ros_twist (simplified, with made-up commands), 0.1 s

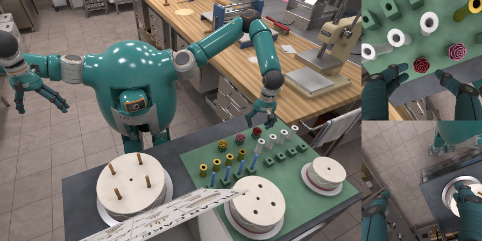R 261 -278 297, 0 0 -100, 0 100 0, 126, tips 0 -75 146, 12 74 147, -12 74 147. L 219 545 88, 0 0 -100, -11 -99 0, 54, tips 0 36 146, 12 -35 147, -12 -35 147. Base. Camera 854 168 786, -71 4 -71, 8 100 -2

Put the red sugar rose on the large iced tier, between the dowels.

right_twist: {linear: {x: 0.000, y: 0.000, z: 0.000}, angular: {x: 0.00, y: 0.00, z: 0.00}}
right_gripper: {position: 0.126}
right_thumb: {thumb_x: 0.000, thumb_y: 0.000, thumb_z: 0.000}
right_index: {index_x: 0.000, index_y: 0.000, index_z: 0.000}
right_middle: {middle_x: 0.000, middle_y: 0.000, middle_z: 0.000}
left_twist: {linear: {x: 0.004, y: 0.003, z: -0.005}, angular: {x: 0.00, y: 0.00, z: 0.00}}
left_gripper: {position: 0.052}
left_thumb: {thumb_x: 0.000, thumb_y: -0.025, thumb_z: 0.000}
left_index: {index_x: 0.000, index_y: 0.021, index_z: 0.000}
left_middle: {middle_x: 0.000, middle_y: 0.026, middle_z: 0.000}
cmd_vel: {linear: {x: 0.000, y: 0.000}, angular: {z: 0.00}}
